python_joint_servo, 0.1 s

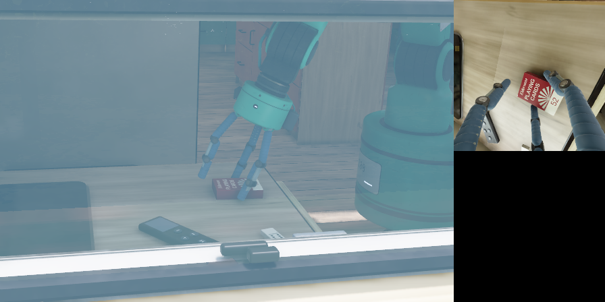R joints -40 14 27 93 -28 33 -84, 663 431 24, 37 -3 -93, -52 -83 -19, 87. Torso joints 43. Camera 960 1654 519, -22 -92 -32, -97 22 4
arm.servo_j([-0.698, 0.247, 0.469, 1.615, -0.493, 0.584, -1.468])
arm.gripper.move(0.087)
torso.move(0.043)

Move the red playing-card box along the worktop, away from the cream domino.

arm.gripper.move(0.074)
